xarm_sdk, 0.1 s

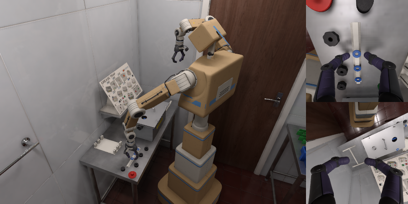R 349 -117 578, 0 0 -100, 9 100 0, 33, tips 0 -25 130, 0 24 130. L 254 490 26, 0 0 -100, 93 38 0, 34, tips 0 25 146, 0 -25 147. Base. Camera -549 1086 1173, 58 -60 -55, -71 -70 0
right.set_servo_cartesian([349.0, -116.8, 577.6, -179.9, 0.0, 175.0])
right.set_gripper_position(220)
right.move_thumb(0.0, -24.7, 130.4)
right.move_index(0.0, 24.5, 130.5)
left.set_servo_cartesian([254.2, 489.6, 25.6, -179.8, 0.1, 112.3])
left.set_gripper_position(230)
left.move_thumb(0.0, 25.5, 146.1)
left.move_index(0.0, -25.3, 146.8)
base.move(0.0, 0.0, 0.0)

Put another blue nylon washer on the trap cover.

right.set_servo_cartesian([348.8, -116.9, 577.7, -179.9, 0.0, 175.0])
right.set_gripper_position(219)
right.move_index(0.0, 24.3, 130.4)
left.set_servo_cartesian([253.2, 489.7, 18.7, -180.1, 0.0, 112.3])
left.set_gripper_position(231)
left.move_thumb(0.0, 26.2, 146.2)
left.move_index(0.0, -25.7, 146.9)
base.move(-0.1, 0.0, 0.0)
